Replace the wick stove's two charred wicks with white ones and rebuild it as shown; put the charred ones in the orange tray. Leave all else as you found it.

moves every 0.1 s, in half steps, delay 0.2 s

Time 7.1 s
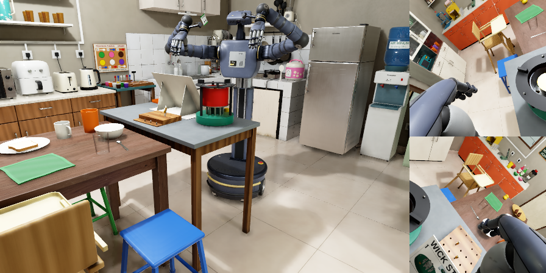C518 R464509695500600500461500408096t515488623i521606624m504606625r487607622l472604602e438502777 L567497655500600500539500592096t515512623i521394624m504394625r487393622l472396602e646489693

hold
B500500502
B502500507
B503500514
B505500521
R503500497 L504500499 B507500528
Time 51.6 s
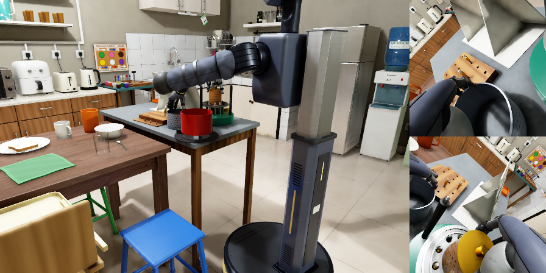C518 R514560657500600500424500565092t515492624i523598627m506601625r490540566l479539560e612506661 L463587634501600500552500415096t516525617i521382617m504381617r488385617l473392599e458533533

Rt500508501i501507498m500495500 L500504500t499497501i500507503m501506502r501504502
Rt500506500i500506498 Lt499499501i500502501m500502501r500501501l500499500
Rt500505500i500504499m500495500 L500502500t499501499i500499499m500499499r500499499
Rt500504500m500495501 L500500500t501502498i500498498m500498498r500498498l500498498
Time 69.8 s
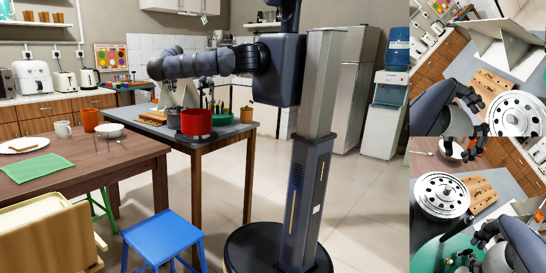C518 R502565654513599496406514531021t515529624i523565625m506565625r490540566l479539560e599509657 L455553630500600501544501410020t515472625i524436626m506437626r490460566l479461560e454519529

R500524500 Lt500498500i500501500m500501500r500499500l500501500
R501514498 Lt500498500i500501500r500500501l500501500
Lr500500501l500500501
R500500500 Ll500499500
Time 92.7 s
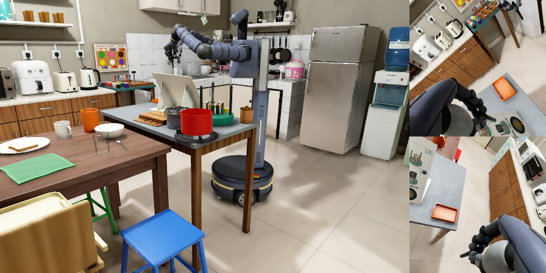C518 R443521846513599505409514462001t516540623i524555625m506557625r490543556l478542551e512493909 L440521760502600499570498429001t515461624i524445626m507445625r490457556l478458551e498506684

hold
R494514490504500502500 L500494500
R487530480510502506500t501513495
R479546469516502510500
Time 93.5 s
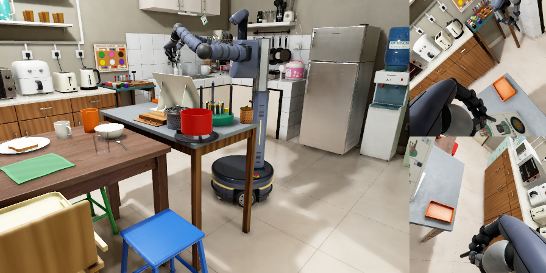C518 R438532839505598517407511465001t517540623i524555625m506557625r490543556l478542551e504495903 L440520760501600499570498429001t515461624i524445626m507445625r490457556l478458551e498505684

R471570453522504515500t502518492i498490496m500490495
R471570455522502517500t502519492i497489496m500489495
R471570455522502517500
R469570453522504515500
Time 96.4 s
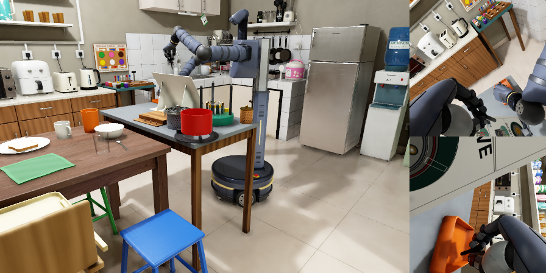C518 R413595804473566570404490473017t516533624i524563625m506566625r490541558l478540553e481526840 L437527765501600509578505438001t515461624i524445626m507445625r490457556l478458551e498511685

R511446522492502498500t499498501l500500503 L475550531520474501500
R525442541482504495500m501498500r500500502l500500502 L475550531520476503500
R536444557474506493500i499500501r500500502 L477550533520476503500
R544450567470508493500m501497500l501499502 L477550533520476501500
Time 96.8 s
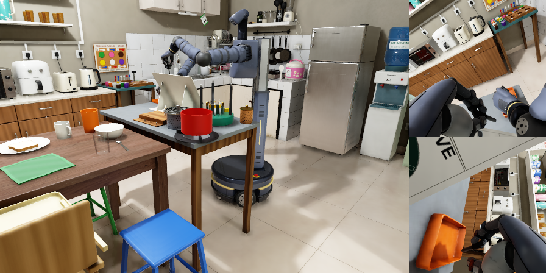C518 R415586807475569568404490474024t515529624i524567625m506569625r490540562l478540557e479517850 L431537771498597522587512453001t515461624i524445626m507445625r490457556l478458551e497519686

R546454571470508491500i499499501m501497500r500500502l501500501 L475550531520476501500
R546454571470508491500i499498500m501497499r500500502l501500501 L475550531520474503500e497536518
R546454571468508491500i500497500m500498500 L475550531520474503500e497540522
R546456571468508491500 L475550529520476501500
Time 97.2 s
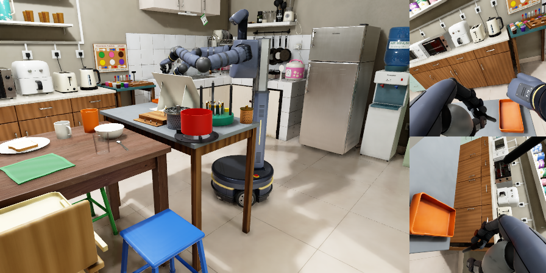C518 R424575820482584552402490481022t515529625i523567626m507566625r490540565l479539559e485509876 L425549779492593536594519472001t515461624i524445626m507445625r490457556l478458551e497528690

R546456571470508489500i501498500 L477552531520476501500
R546456571470508489500 L477550531520474501500
R546456571468508491500 L475550531520474501500
R544456571468508491500 L475550531520474503500
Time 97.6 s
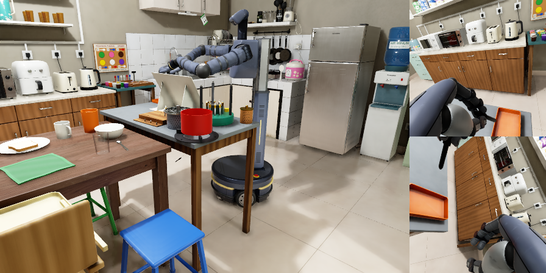C518 R435566835490594531401493489020t515529625i524565626m507564625r490540566l479539559e499505899 L420560786484586548597522494001t515461624i524445626m507445625r490457556l478458551e497540697

R542458567470506491500 L477554531520476503500
R538462561474506493500 L477556531520476501500
R531472547480504493500 L477558529518476501500
R521482531486502496500 L477558529518476501500e516548558
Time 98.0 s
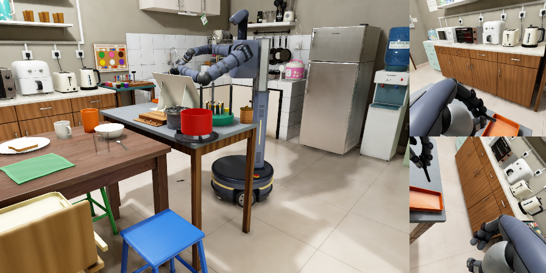C518 R445556850497600509400497495020t515529625i524564626m507564625r490540566l479539559e518505916 L414571794473578557596522515001t515461624i524445626m507445625r490457556l478458551e499553708

R508490514494502498500 L477562529518476501500e518544561
R502498504 L479566527516478502500e520542563
L485568520512486502500
R500500500 L494562510506492500500
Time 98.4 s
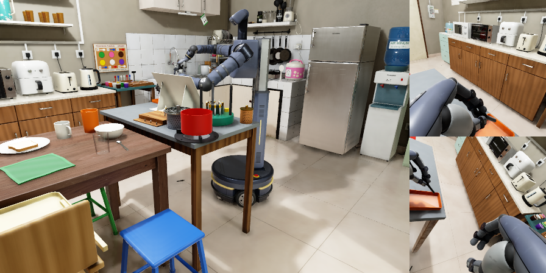C518 R449553855499600500400499497020t515529625i524564626m507564625r490540566l479539559e525505919 L408584801463570561592518535001t515461624i524445626m507445625r490457556l478458551e503563721

L498548502502496500500
L500532500
L500514500
hold
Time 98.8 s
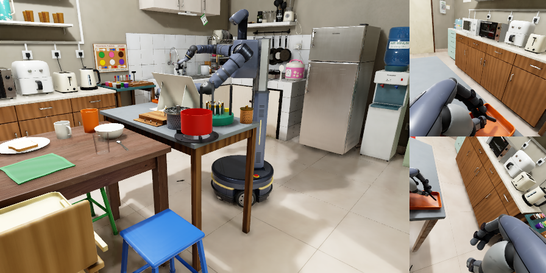C518 R449553855500600500400500497020t515529625i524564626m507564625r490540566l479539559e525505919 L407596803459567562590517541001t515461624i524445626m507445625r490457556l478458551e506567727

L500500500
Lt501480492
Lt500485494i498508497m499508496
L500498498t500495498i500503499m500503499
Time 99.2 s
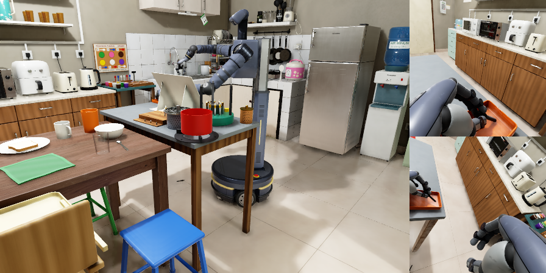C518 R449553855500600500400500497020t515529625i524564626m507564625r490540566l479539559e525505919 L407598803459567562590517541001t515461624i524445625m507445625r490457556l478458551e506567727

Lt500501500i500499500m500499500
L500496496t500502500i500498500m500498500
Lt500503500i500496500m500496500
L500496496t500504500i500496500m500496500
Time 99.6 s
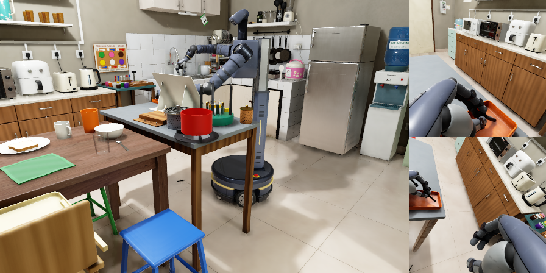C518 R449553855500600500400500497020t515529625i524564626m507564625r490540566l479539559e525505919 L407597803459567562590517541005t515463624i524443626m507443625r490457556l478458551e506567727

Lt500512500i500487499m500486499r500502504l501502502
L500498498t500511500i499486499m500484499r500501504l501503503
L500498498i499487498m500485499r500502507l501502506
L500496496t500504500i498492499m500490500r500500504l500501503
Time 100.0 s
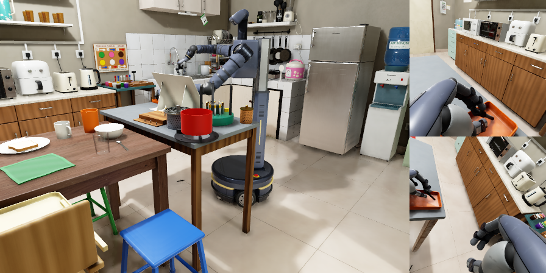C518 R449553855500600500400500497020t515529625i524564626m507564625r490540566l479539559e525505919 L407597802459567562590517541020t515470624i524434625m506435625r490458558l479459552e506567726

Lr500500504l500500502
Li500501501m500501501r500500502l500500502
Li501505501m500506501r500500502
Li501506501r500500502
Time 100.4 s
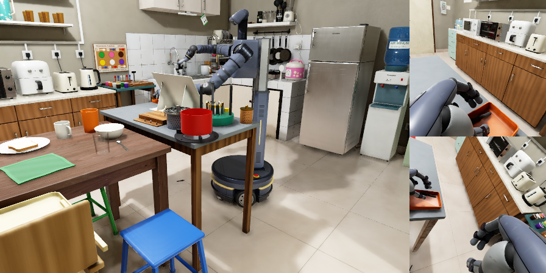C518 R449553855500600500400500497020t515529625i524564626m507564625r490540566l479539559e525505919 L407596802459567562590517541038t515476624i523424624m506423624r490459563l479461556e506567725

Lm500505500l500500502
R500502500t500498500i500502500m500502500 L500496500r500501501
R504510508500506500500 L500486500r500501501
R508520516500514500500 L500474500
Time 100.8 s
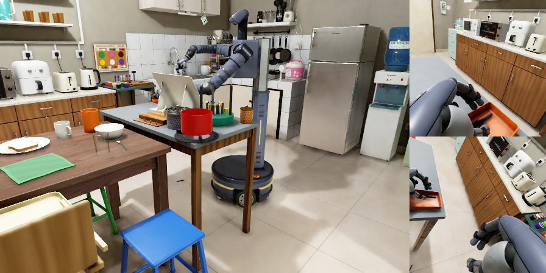C518 R449553855500600500400500497020t515529625i524565626m507565625r490540566l479539559e525505919 L407596802459567562590517541032t515477624i524430625m506429625r490459565l478461559e506567725

R511532524500522500500 L502460500e488486488
R513542532500528500500 L502450500e486482486
R513548536500532500500 L506446500498502500500e486482486
R515550536500532500500 L518448503494504498500e488484484
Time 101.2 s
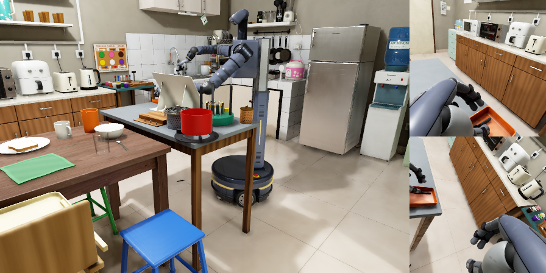C518 R450559860500600500400500510024t515527625i524566626m507566625r490540566l479539559e527507921 L407589802459567562590517541032t515476624i524430625m506430625r490460566l478461559e504564723

R515548536500532500500 L534454507490506496500e489484480
R515548538500532500500 L548464511486510496500e491484478
R515550538500532500500 L558474514482514495500
R515550538500532500500 L562484514480514493500
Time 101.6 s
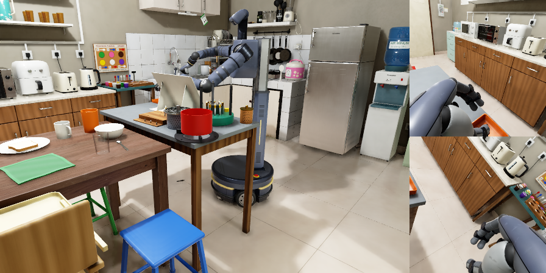C518 R454571869500600500407500537024t515527625i524566626m507566625r490540566l479539559e529510922 L414578803463572559592518535032t515476624i524430625m506430625r490460566l478461559e502561719

R515550538500532500500 L562496514480514493500
R515548536500532500500 L562504514480514493500
R515548536502532500500 L562516514480514493500e498494494
R515548538502532500500 L560522514480512493500e498496496
